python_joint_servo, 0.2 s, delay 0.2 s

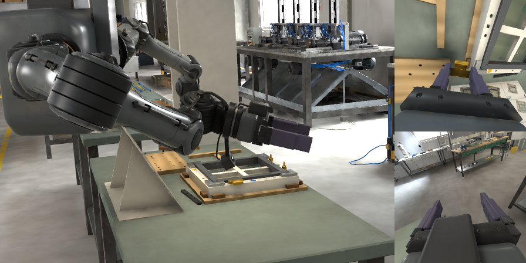R joints 92 59 -121 136 37 -73 69, 536 -202 330, 97 0 -26, 0 -100 0, 94. L joints 47 103 -89 65 -58 38 -101, 163 758 107, 9 -24 -97, 34 -91 25, 45. Torso joints 523. Base. Camera 508 -1308 575, -15 97 -20, 99 14 -6
right.servo_j([1.601, 1.036, -2.112, 2.382, 0.652, -1.275, 1.211])
right.gripper.move(0.094)
left.servo_j([0.825, 1.790, -1.548, 1.133, -1.011, 0.671, -1.759])
left.gripper.move(0.045)
torso.move(0.523)
base.move(0.000, 0.000, 0.000)

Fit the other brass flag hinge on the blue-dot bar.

left.servo_j([0.758, 1.679, -1.298, 1.137, -1.133, 0.620, -2.108])
left.gripper.move(0.035)
